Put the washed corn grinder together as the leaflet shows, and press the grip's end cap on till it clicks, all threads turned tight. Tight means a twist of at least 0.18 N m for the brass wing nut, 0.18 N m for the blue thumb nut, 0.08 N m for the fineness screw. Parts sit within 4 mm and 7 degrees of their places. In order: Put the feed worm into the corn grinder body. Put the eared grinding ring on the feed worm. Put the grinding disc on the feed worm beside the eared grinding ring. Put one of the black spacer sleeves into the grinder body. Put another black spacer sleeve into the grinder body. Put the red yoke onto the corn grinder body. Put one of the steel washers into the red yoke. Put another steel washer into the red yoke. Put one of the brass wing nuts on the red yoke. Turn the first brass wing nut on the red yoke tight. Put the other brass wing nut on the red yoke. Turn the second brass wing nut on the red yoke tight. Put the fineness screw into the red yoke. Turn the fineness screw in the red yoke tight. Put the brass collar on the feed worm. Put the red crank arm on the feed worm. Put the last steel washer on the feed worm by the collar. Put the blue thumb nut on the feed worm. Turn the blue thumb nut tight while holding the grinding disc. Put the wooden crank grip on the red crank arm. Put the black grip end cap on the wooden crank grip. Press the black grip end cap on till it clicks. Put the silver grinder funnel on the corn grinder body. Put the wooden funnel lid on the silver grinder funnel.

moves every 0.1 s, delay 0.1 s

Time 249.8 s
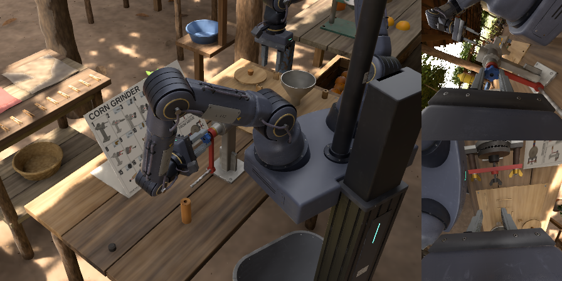C540 R545690560501600501422500562042e615619597 L495714504562500578525595480030e476638448

R464507466
R468509469e455511491
R474510475
R484510485
R494510493
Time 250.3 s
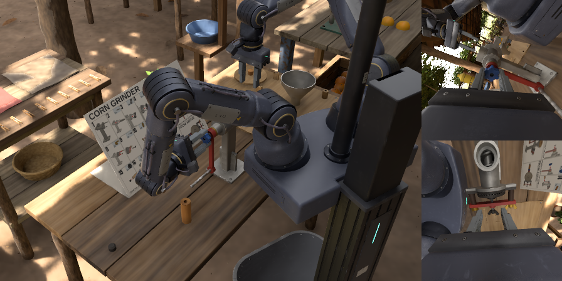C540 R527695544501600501422500562042e589624592 L495714504562500578525595480030e476638448

R500507497
R501502499
hold
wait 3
R502499500
R503499501
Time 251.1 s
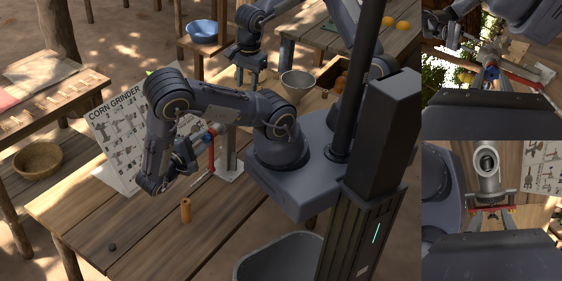C540 R526697543500600500422500562042e587625591 L495714504562500578525595481030e476638448

R503499501
hold
hold
R501505499 L502499499514500518500e505503489
R501511498499499501500 L502499499528500536500
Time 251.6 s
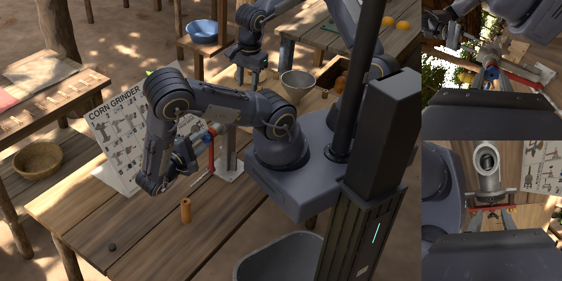C540 R526697544500600500422500562042e587625592 L495714504562500578525595481030e476638448

R501515498 L502500499534500543500
R501516499500500500500 L501500499534500542500e510509479
R501518499 L501500499534500543500
R501519499 L501500499534500542500
R502519500 L501500499534500542500e512514477
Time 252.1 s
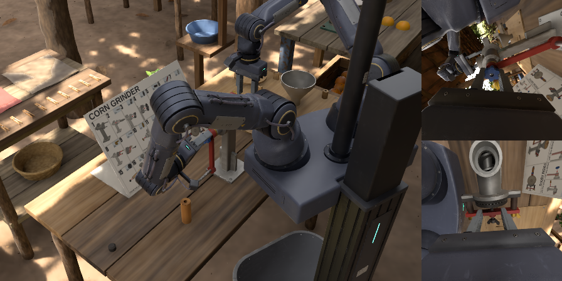C540 R526705543500600500421500562042e585628593 L495713504562501578455582535030e482641438

R502520500 L501501499535500544500
R501517499 L501501499535500544500e515518475
R501514499500500500460 L501501500535500543500
R501508499500500500460 L500501500535499543500e512516481
R501502500500500501460 L500501500534499543500e507509490
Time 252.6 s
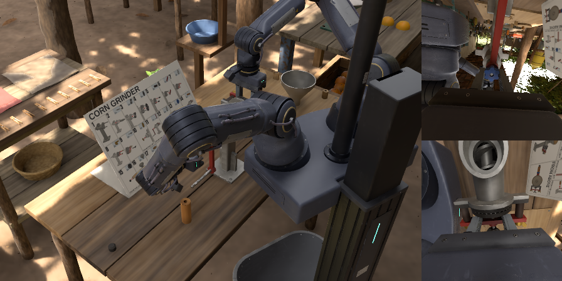C540 R526715543500600500421500562042e581632593 L496713504563500578422495562030e489648426

L500501500533499543500e503503496
R501499501500500500469 L500501500532499540511e503505495
L500501500521499526500
hold
hold
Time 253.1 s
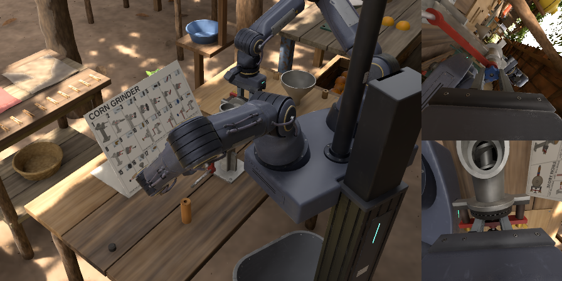C540 R526716543500600500421500562030e581632594 L496713504563500578453420538030e491652423

R502499500 L501499500
hold
L501499500498500498500
L501499500487500483500
L502499500474500468500
